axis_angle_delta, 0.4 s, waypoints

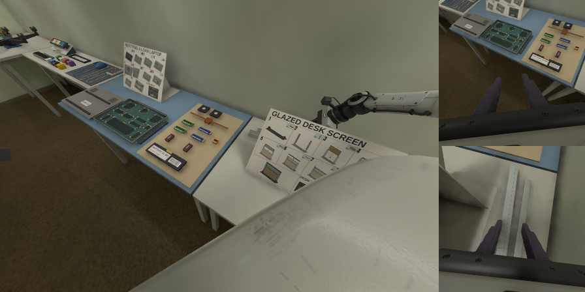R 399 -590 73, 41 30 -86, 59 -81 0, 47. L 492 284 359, 61 -24 -75, -37 -93 0, 50. Base. Head -28 50. Camera 138 -36 583, 57 -30 -77, -47 -88 0

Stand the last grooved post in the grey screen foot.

right position: 1.0 2.5 -3.4; rotation: -0.42 0.71 -0.56 1.0
left position: 0.0 0.0 0.0
base: 0.0 0.0 0.0
